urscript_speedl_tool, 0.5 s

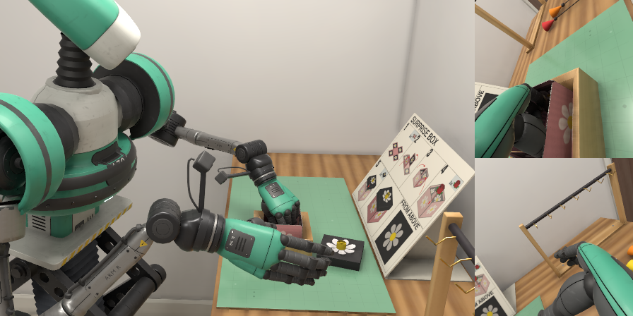R 101 421 689, 68 40 61, 68 -2 -74, 96, tips 15 -12 123, 21 106 124, 4 106 125, -13 107 122, -28 104 102. L 114 625 1044, 21 98 3, -46 7 89, 18, tips 15 -25 124, 15 -70 126, 7 -45 63, -10 -42 56, -22 -42 51. Camera 654, 0 37 93, 100 -1 0

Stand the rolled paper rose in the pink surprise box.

speedl(in_tool([0.000, 0.000, 0.000, 0.00, 0.00, 0.00]), a=5) # right
rq_move(0) # right
set_thumb([0.000, 0.000, 0.000]) # right
set_index([0.000, 0.000, 0.000]) # right
set_middle([0.000, 0.000, 0.000]) # right
set_ring([0.000, 0.000, 0.000]) # right
set_little([0.000, 0.000, 0.000]) # right
speedl(in_tool([-0.001, 0.003, -0.003, 0.00, 0.00, 0.00]), a=5) # left
rq_move(196) # left
set_thumb([0.000, 0.006, 0.000]) # left
set_index([0.000, -0.002, 0.000]) # left
set_middle([0.000, 0.000, 0.000]) # left
set_ring([0.000, 0.000, 0.000]) # left
set_little([0.000, 0.000, 0.000]) # left
